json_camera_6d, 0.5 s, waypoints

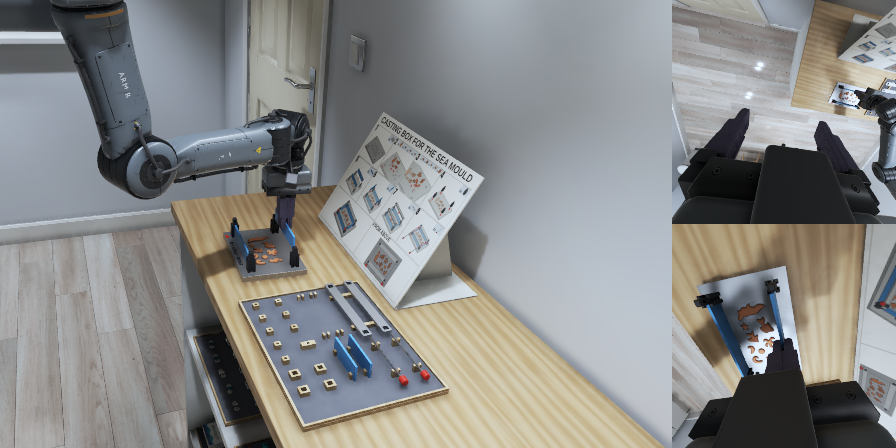R -110 -5 1322, -7 89 44, 94 -9 34, 3. L -216 -612 1456, -8 89 44, 40 43 -81, 94. Base. Camera 665, 8 -89 -44
{"right": {"position": [-0.110, -0.005, 1.322], "rotation": [-0.339, -0.440, 0.832, 0.938, -0.089, 0.335], "gripper": 0.003}, "left": {"position": [-0.216, -0.612, 1.456], "rotation": [0.912, -0.117, 0.392, 0.402, 0.432, -0.807], "gripper": 0.094}, "base": [0.000, 0.000, 0.000]}

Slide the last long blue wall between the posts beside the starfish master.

{"right": {"position": [-0.112, 0.021, 1.335], "rotation": [-0.349, -0.440, 0.828, 0.934, -0.091, 0.346], "gripper": 0.000}, "left": {"position": [-0.216, -0.612, 1.456], "rotation": [0.912, -0.117, 0.392, 0.402, 0.432, -0.807], "gripper": 0.094}, "base": [0.000, 0.000, 0.000]}
